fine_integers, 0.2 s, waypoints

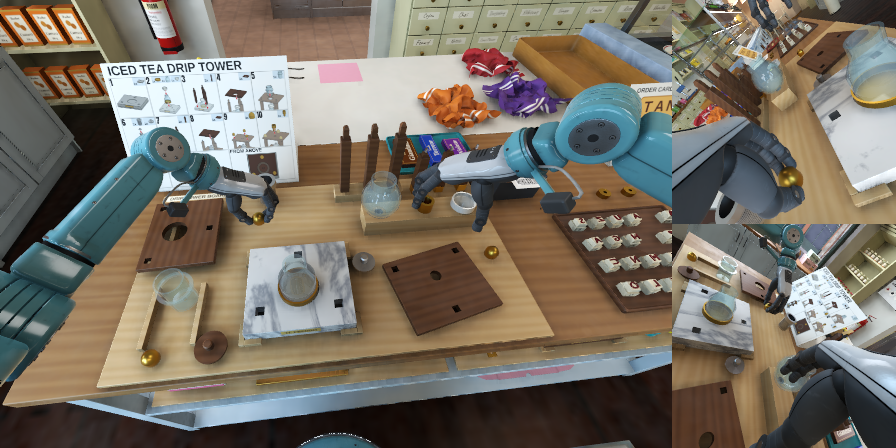R 471 -227 942, 0 0 -100, 64 77 0, 88, tips 15 -4 124, 24 99 125, 6 99 125. L 583 119 835, 1 -4 -100, -27 96 -4, 19, tips 15 -29 124, 24 -64 125, 7 -64 124. Base. Camera 159 -7 1319, 63 -6 -78, -10 -100 0
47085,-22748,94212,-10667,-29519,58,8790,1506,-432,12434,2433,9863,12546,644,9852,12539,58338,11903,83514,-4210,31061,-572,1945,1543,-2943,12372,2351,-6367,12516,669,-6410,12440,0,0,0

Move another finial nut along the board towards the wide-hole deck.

47083,-22751,94213,-10689,-29531,58,8798,1497,-432,12431,2431,9858,12548,642,9941,12534,58578,14471,81553,-4204,31083,-529,476,1642,-4041,12085,2261,-5830,12331,643,-5930,12264,-4,-1,0
